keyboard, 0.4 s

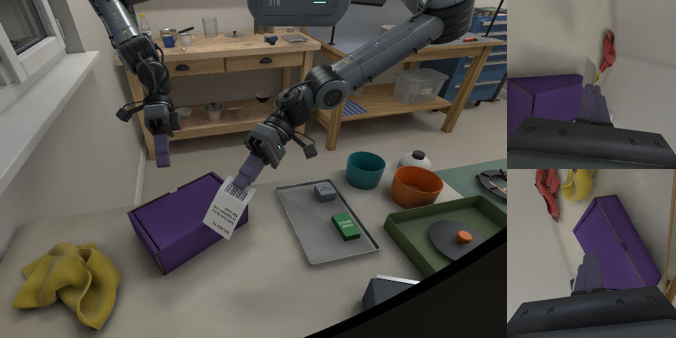R -213 370 517, 14 67 -73, -12 75 66, 0. L -29 366 433, -55 50 -67, -32 -87 -39, 0. Camera 533, -1 60 80, 100 1 0

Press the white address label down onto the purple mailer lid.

L> a82 w32 e8
